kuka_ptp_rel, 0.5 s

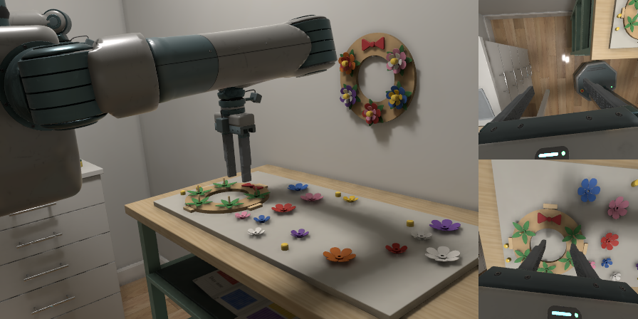R joints 94 17 -101 98 -88 80 -89, 577 -10 83, 0 0 -100, -17 -99 0, 63. L joints 17 113 -5 129 115 -86 34, 353 474 274, 0 0 -100, 0 -100 0, 128. Torso joints 682. Base. Camera -174 -881 401, 64 73 -23, 74 -67 -9

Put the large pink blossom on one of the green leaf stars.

R: PTP_REL {A1 -0.05, A2 9.59, A3 -0.68, A4 -5.96, A5 0.76, A6 0.02, A7 -20.09}
L: PTP_REL {A1 0.06, A2 -0.07, A3 -0.14, A4 -0.02, A5 -0.09, A6 0.02, A7 -0.04}
